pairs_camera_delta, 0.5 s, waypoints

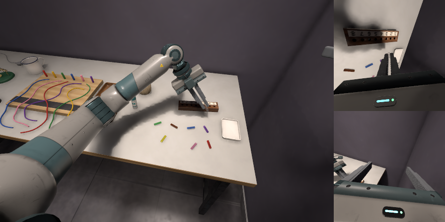R 472 -148 393, -4 -51 86, 100 -3 3, 128. L 164 -28 689, 56 68 46, 82 -50 -27, 8. Camera 565, 0 -68 -73

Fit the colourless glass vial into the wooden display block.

R: position x=+0 y=+0 z=+0 | L: position x=+19 y=-14 z=+1 rotation rx=+19.8 ry=+10.4 rz=+6.8 grip=-2
